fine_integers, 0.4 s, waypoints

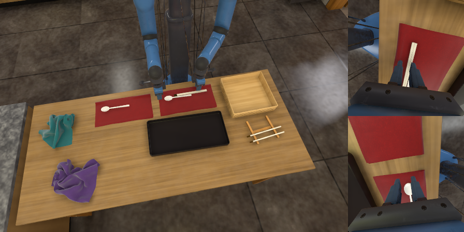R 347 -222 63, 0 0 -100, -100 0 0, 28. L 320 35 42, -1 0 -100, 100 -1 -1, 21. Base. Camera 1021 -232 1121, -44 6 -90, 18 98 -2
34723,-22159,6334,-22225,22184,4,2779,32041,3540,4171,-22270,-22129,91,2114,0,0,0

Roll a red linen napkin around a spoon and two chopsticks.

28532,-20943,3746,-22237,22180,22,2779,28622,10542,3667,-22268,-22122,77,2114,-8,-13,-2
